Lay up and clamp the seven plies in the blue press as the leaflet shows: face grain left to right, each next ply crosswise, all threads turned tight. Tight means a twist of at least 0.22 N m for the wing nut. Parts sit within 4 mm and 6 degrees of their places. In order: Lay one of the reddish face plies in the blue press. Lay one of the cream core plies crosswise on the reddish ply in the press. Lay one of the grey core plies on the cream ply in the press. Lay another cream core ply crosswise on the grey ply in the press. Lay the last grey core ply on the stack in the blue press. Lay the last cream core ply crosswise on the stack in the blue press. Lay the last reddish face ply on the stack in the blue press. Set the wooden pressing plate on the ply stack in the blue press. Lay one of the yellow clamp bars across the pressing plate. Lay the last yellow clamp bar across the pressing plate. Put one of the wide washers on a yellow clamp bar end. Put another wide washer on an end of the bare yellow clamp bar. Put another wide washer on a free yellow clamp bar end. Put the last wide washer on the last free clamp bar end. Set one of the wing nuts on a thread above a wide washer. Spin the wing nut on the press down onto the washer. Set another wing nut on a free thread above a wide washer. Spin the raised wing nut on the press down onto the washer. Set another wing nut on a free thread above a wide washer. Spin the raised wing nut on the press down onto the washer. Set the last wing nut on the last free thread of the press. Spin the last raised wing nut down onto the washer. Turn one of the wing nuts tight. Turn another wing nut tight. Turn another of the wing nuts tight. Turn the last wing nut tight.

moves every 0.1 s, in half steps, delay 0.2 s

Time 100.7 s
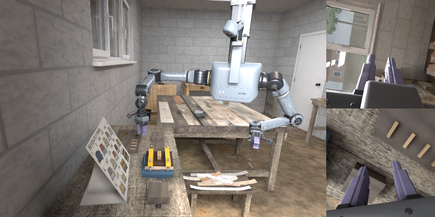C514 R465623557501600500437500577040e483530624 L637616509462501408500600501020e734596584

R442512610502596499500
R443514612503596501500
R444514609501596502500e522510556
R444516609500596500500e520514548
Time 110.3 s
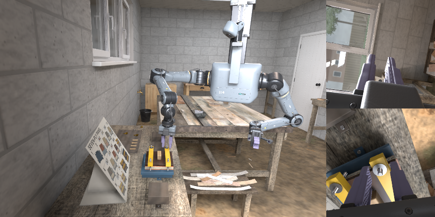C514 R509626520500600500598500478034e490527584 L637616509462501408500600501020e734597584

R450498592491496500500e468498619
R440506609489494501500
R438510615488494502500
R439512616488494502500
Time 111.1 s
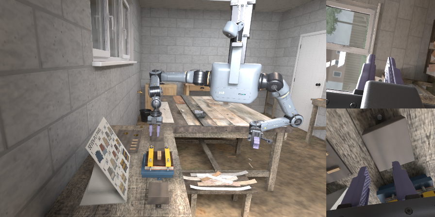C514 R486625560498599484599500486040e485532636 L637616509462501408500600501020e734597584

R437516617488492502500e572528620
R437518617487492501500e572524600
R438518615487494501500e567518579
R438518615488494502500e560510563
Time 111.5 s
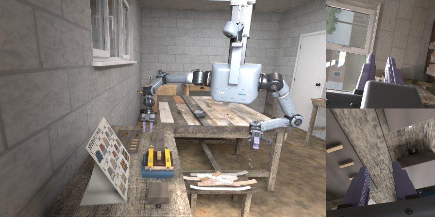C514 R473629586498597475600500491040e498538666 L637616509462501408500600501020e734597584

R438518615488494502500e549506546
R438518615487494501500
R440518614487492501500
R440518614488492502500
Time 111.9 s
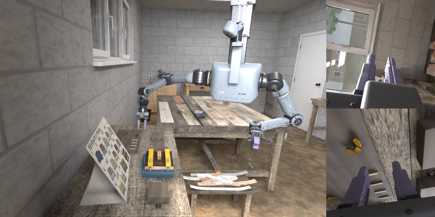C514 R459633611499594465600500495040e511541680 L637616509462501408500600501020e734597584

R440518614489494501500
R441518608488494500500
R452514586491496500500
R467508560494498501500
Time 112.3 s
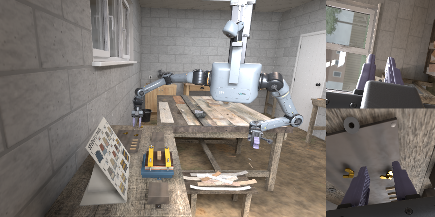C514 R446637636501590456600500501040e512539681 L637616509462501408500600501020e734597584

R484506529
R494504510
hold
R500500500500500500500
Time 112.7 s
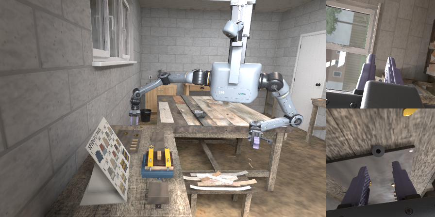C514 R440639647501588452600500503040e506539675 L637616509462501408500600501020e734597584

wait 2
R500518500503500501500
R502534499504498500500
R502536499504498500500
R500532500503500501500
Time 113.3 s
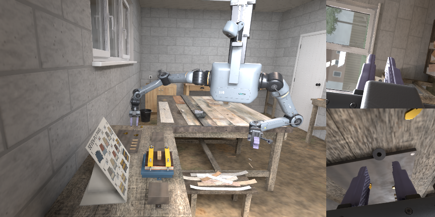C514 R440641648501588453600500503040e506539675 L637616509462501408500600501020e734597584

R499528503
R500522500
R499512498
hold
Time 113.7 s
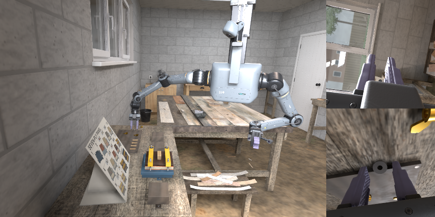C514 R440648648502589454600500504040e504543672 L637616509462501408500600501020e734597584

hold
R501500502500500500460
hold
hold
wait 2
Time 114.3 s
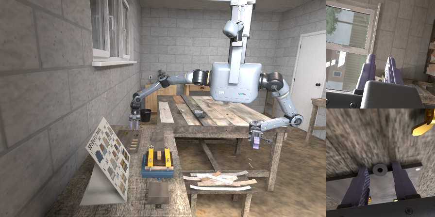C514 R440649647502589454600500504040e504543672 L637616509462501408500600501020e734597584

hold
hold
hold
R501482497e505498509
R503464489
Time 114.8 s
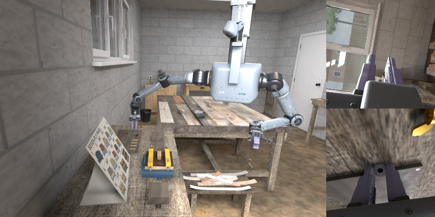C514 R440649648502589454600500504021e504543672 L637616509462501408500600501020e734597584

R516460459504498500500
R532464425507496501500
R544466398507496501500
R549468386509496500500
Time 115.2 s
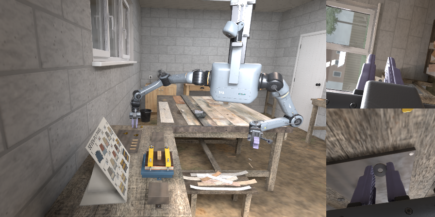C514 R442642641502590456600500504021e507541675 L636616509462501408500600501020e734597584

R548468381509494500500
R547470380509494500500e488504486
R550472380509494500500
R550474380507494501500
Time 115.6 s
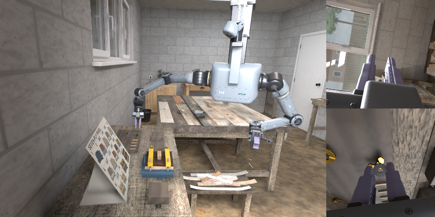C514 R453635617503593463600500508021e509539678 L637616509462501408500600501020e734597584

R551476382509494500500
R548476381509494500500
R547476380509494500500
R550478380510494501500
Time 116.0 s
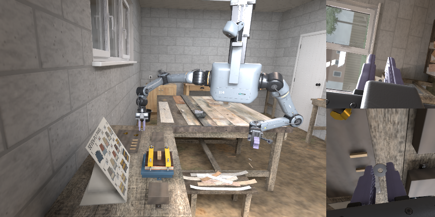C514 R464629591504595470599500512021e502538671 L637616509462501408500600501020e734597584

R550478380508494502500
R550480380507494501500
R548480381509496500500
R547480380510496501500e467472367
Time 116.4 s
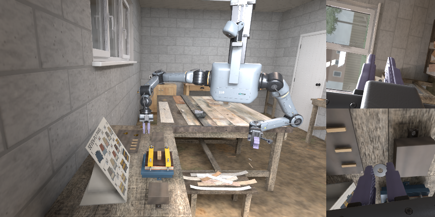C514 R475624564504597476599500517021e490534651 L637616509462501408500600501020e734597584

R550482380510494501500e482466357
R550482380508494502500
R549484379509494504500
R550486380511494503500
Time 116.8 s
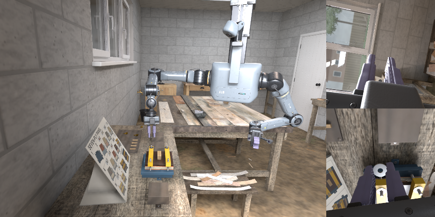C514 R486620538504599484598500521021e483528622 L637616509462501408500600501020e734596584

R550486380510494501500
R551488378508494502500e552482359
R552492380508494502500
R549494379508494502500
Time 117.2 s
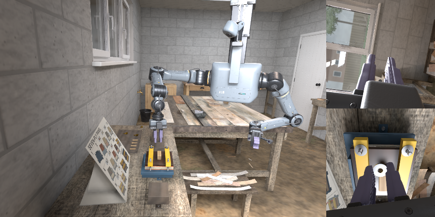C514 R497617511503600491597500525021e488524590 L637616509462501408500600501020e734596584

R548504384509496504500
R545516395507496505500e609516380
R530526431504496503500e589518421
R513530465e548524462
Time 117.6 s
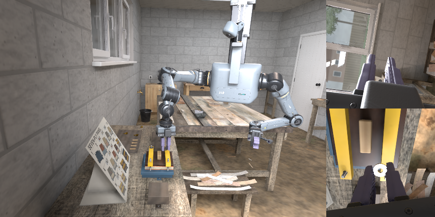C514 R507617486501600499596500528021e506524560 L637616509462501408500600501020e734597584

R500524491e517520489
R496508497e507506496 Le500500500
R499504498
hold
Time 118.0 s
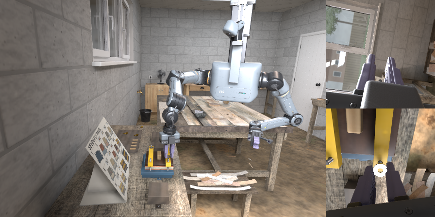C514 R510622479500600500596500529021e519528548 L637616509462501408500600501020e734595584

hold
hold
hold
R500502500
R500504500503500501500
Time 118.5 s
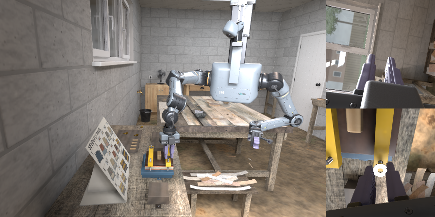C514 R510622478500600500596500530021e519528548 L637616509462501408500600501020e734597584

R500508500
R500510500
R498512501
R498510501
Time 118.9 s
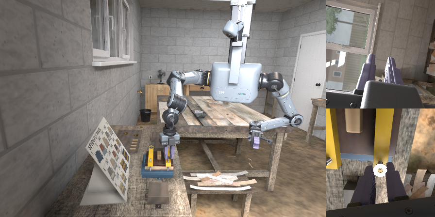C514 R510624478500600501596500530021e520529547 L637616509462501408500600501020e734597584

R500510500
R500510500
R500512500
R500512500
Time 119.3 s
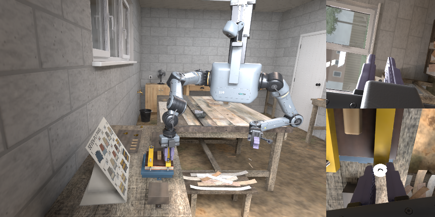C514 R510626479500600501596500530021e520531547 L637616509462501408500600501020e734597584

R502512499
hold
R500502500
hold
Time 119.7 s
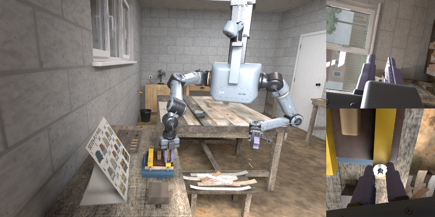C514 R510628478500600501596500530022e521533547 L637616509462501408500600501020e734597584

hold
R500500500500500500513
hold
hold
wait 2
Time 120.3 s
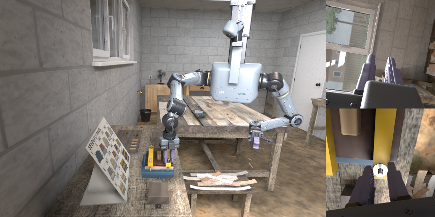C514 R510628478500600501596500530032e521533547 L637616509462501408500600501020e734597584

R499484503499502498500
R496464509500502496506
R481454536501508481500
R465456568502518462500
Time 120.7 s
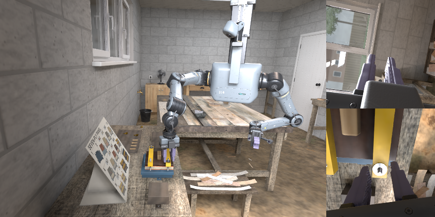C514 R510626479501600500596499529040e520532547 L637616509462501408500600501020e734597584

R452452591499524448500
R453446600495524441500
R453438600488524441500e410492630
R452434598481526442500e424492643
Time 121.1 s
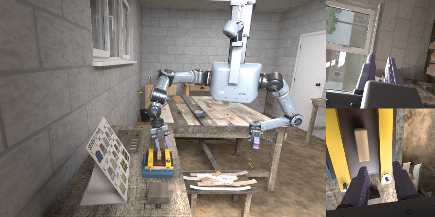C514 R502615494530595498594471516040e504528561 L636616509462501408500600501020e734597584

R448434600479526445500e436502643
R448436600476528449500
R445442599476528454500
R442446601477528458500
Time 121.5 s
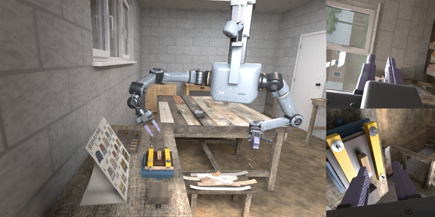C514 R491601515563574476577437506040e487527591 L636616509462501408500600501020e734597584

R438456603477530463500
R435466605482532467500
R434476608487534473500
R432484609493534479500
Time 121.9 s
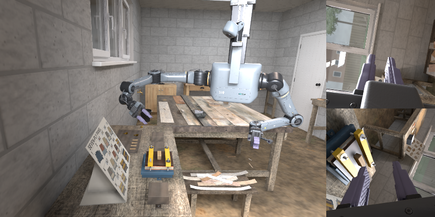C514 R478590537573547450556417504040e483532620 L637616509462501408500600501020e734597584

R431496610499534482500
R431506610505534484500
R432516611512534489500
R433524613519534494500
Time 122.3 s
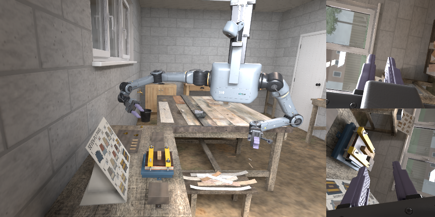C514 R463588561563534430542410494040e487533642 L637616509462501408500600501020e734597584

R434532612528534496500
R436538611533532498500
R440540609537528497500
R441540608541526500500
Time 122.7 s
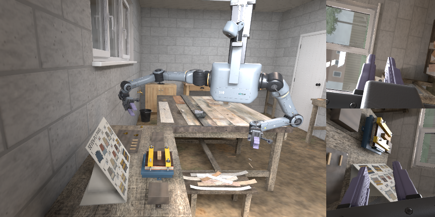C514 R448593587546544422533411469040e491531653 L637616509462501408500600501020e734597584

R442542614545526502500e499474503
R444542621548526503500e502472503
R444540625551526506500
R442536626552524508500
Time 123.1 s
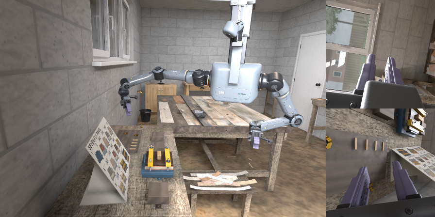C514 R435602612530567432524426437040e491526653 L637616509462501408500600501020e734597584

R441530629554524511500
R444526634557522512500
R447516630555520513500
R449508622551516513500
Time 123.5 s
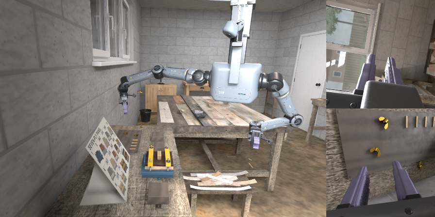C514 R423609640515590460513458410040e490523650 L637616509462501408500600501020e734597584

R455502605543512515500
R464498587536508515500
R476498555524506510500
R488500523
